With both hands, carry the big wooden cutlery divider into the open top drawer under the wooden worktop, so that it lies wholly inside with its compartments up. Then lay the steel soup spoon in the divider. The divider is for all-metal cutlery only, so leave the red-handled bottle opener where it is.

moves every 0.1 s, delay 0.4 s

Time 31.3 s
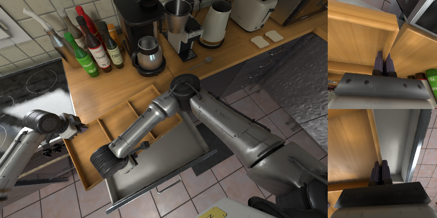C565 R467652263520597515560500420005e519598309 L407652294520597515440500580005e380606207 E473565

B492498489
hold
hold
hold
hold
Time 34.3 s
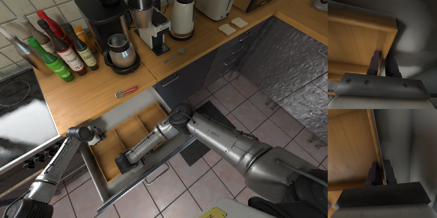C565 R467703265521597515559500419025e521622295 L407703297521597515441500581028e397626215 E473565

R500488500500500500504 L500491500
R500474500 L500481500
R500463501 L499472501
R500457501 L500468500e486486494
R502452502 L500465500e485484494
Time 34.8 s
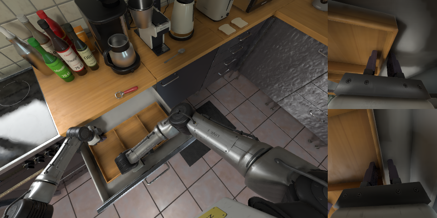C565 R467701265521597515559500419028e521621296 L407702297521597515441500581028e396626214 E473565

R505449504e503473520 L500462499500501500500e486484494
R512450509499502500500e511472523 L500460498500504501500e486483495
R519454515499503501500 L501460497500509502500
R528463522499502501500 L502460496500516503500
R535472527499502501500 L502460493500523504500
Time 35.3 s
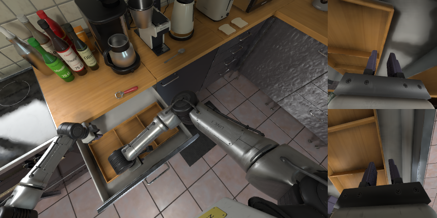C565 R468677265520597515559501419032e522610305 L407684296521597515441500581028e389618211 E473565

R539483531499502501500 L502461490500526504500
R541491532499502501500 L502462487500526505500
R542496532498502501500 L504464483500526505500
R542498532498502501500 L505467478500526505500
R542499533499502502500 L506472473500526505500
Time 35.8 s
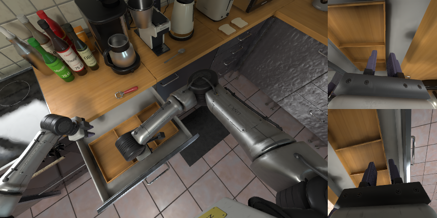C565 R484659278518598513556501417032e541598318 L408662293518598510471496596028e382608209 E473565

R542499533500502502500e556484504 L507478469500526505500e488482483
R542498533499502501500 L507486466500526504500
R542498532499502501500 L507493465500525504500
R541499531499503502500 L508502465499524504500
R539499530 L508508467499522504500
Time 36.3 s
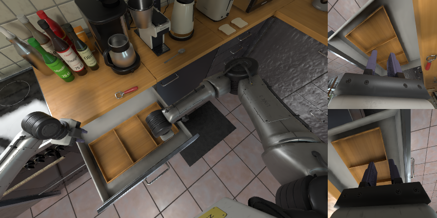C565 R507657296515598510552501415032e572592324 L411645280511599503520494598028e376598203 E473565

R535498528499502501500 L506511471500520504500
R531499525499502501500 L504512475500519504500
R527499521 L504513479500517503500
R522499517500501501500 L504512483500513502500
R512500510 L502507490500507501500
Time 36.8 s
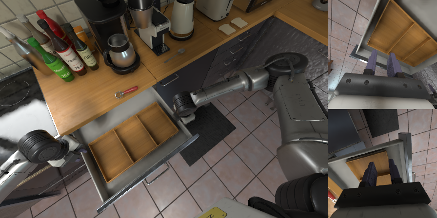C565 R529656313512599508549500413032e600585319 L414646262504600500559498580028e372596191 E473565

hold
R499500500
L500500500500500500500
B501501501
B508502509
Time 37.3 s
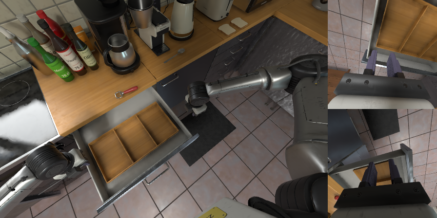C565 R538656320511599507548501412032e610582315 L416650255500600500574500567028e372596186 E473565

L499499500 B521503523
B536505539
B549506551
B556505558
B557502560
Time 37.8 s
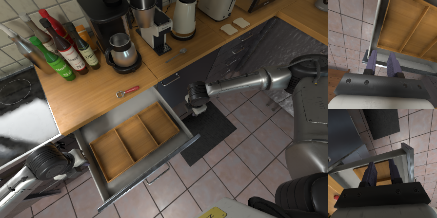C565 R538656319511599507548501412032e609582316 L416651254500600500574500567028e372596187 E473565

B554499557
B547498550
B535498537
B520498522
hold
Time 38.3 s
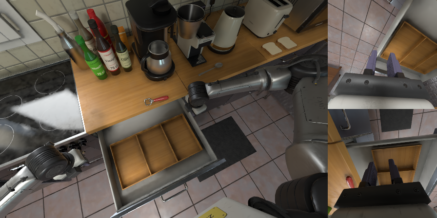C565 R538656320511599507548501412032e609582315 L416650255500600500574500567028e372596186 E473565

hold
hold
hold
hold
hold
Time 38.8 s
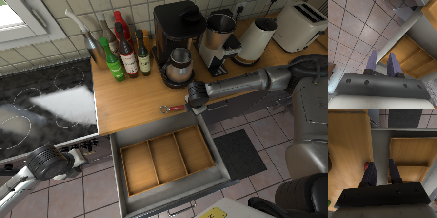C565 R538656320511599507547501412032e609582315 L416650255500600500574500567028e372596186 E473565

hold
hold
R509499508
R520499517499501501500 L500500501
R529498524499502502500
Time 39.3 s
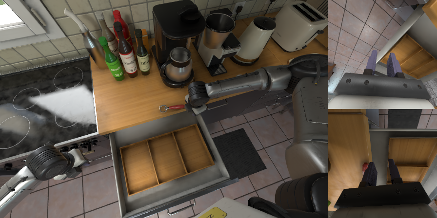C565 R538656320511599507548501412032e610582315 L416650255500600500574500567028e372596186 E473565

R533497528
R536497532499501502500
R539498534499502502500
R541498534499502502500
R541497534499502502500
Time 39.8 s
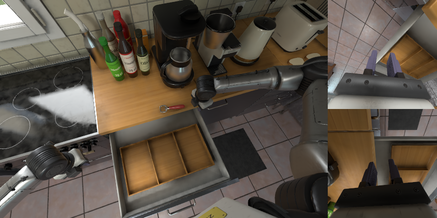C565 R549655329510599506546501411032e619580310 L416650255500600500574500567028e372596186 E473565

R540497535500502502500
R540497535500501502500e510492492
R541497534499501502500
R541497535499502502500
R540501534499502502500
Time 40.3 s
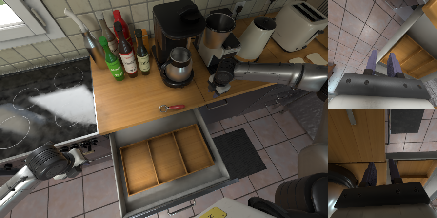C565 R571654348506600503543500410032e629576302 L416650255500600500574500567028e372596186 E473565

R538504533500502501500
R535508530500502501500
R530514526499501501500
R521521518500501501500
R512526511
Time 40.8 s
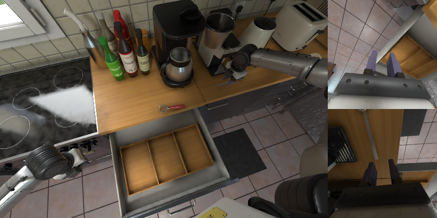C565 R594654367502600501540500408032e630575301 L416650255500600500574500567028e372596186 E473565

R504526504500500500500
R500522501
R500513500
R500504500
hold
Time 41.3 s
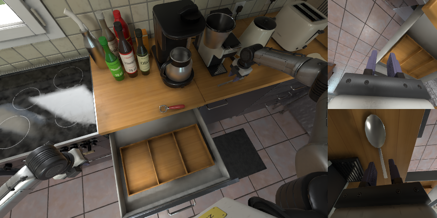C565 R604665375500600500539500408032e624581306 L416650255500600500574500567028e372596186 E473565

hold
hold
R500502500
R500504501
R500505501
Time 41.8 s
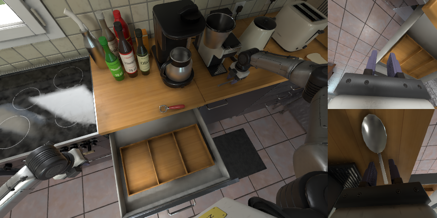C565 R604668375500600500539500408032e623583306 L416650255500600500574500567028e372596186 E473565

R499504500e497498502
R500505500
R500505501
R500506500 L500500500
R500506500
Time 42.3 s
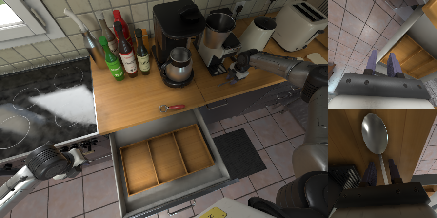C565 R604670376500600500539500408032e622583307 L416650255500600500574500567028e372596186 E473565

R500500499
hold
hold
hold
hold
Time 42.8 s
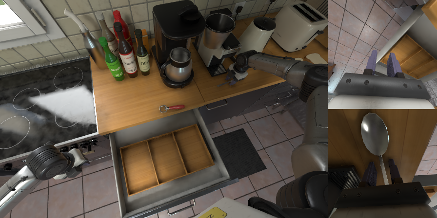C565 R604671376500600500539500408032e621584307 L416650255500600500574500567028e372596186 E473565

hold
R500500500500500500468
hold
hold
hold
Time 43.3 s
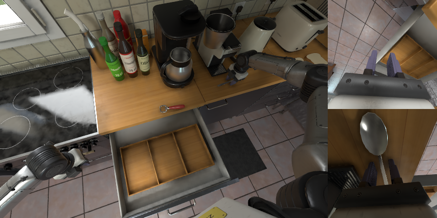C565 R604671376500600500539500408032e621584307 L416650255500600500574500567028e372596186 E473565

hold
hold
hold
hold
hold
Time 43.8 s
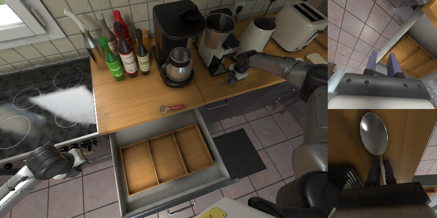C565 R604671376500600500539500408009e621584307 L416650255500600500574500567028e372596186 E473565

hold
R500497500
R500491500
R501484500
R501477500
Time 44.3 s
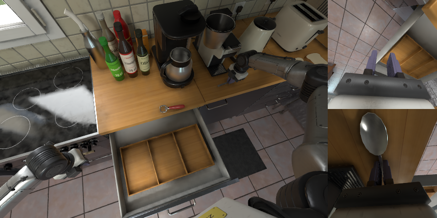C565 R604671376500600500539500408008e621584307 L416650255500600500574500567028e372596186 E473565

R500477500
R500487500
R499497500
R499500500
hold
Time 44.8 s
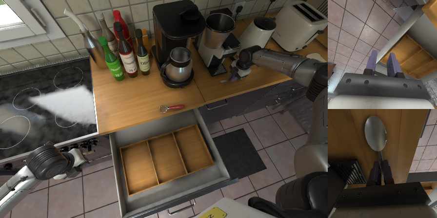C565 R604662376500600500539500408009e625580305 L416650255500600500574500567028e372596186 E473565

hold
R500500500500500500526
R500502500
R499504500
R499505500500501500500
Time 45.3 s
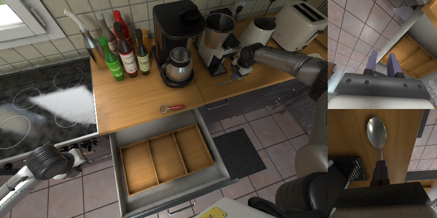C565 R604661376500600500539500408000e625580305 L416650255500600500574500567028e372596186 E473565

R499506500
R500506500500501500500
R500506500
R500505500500501500500
R499505500
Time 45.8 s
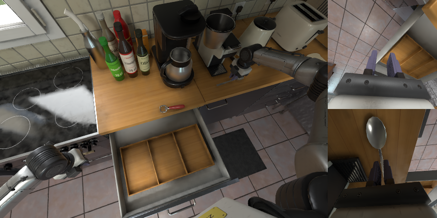C565 R603663376500600500538500408019e624580306 L416650255500600500574500567028e372596186 E473565

R499506500500501500500
R499506500
R499505500500501500500
R499505500
R500506500
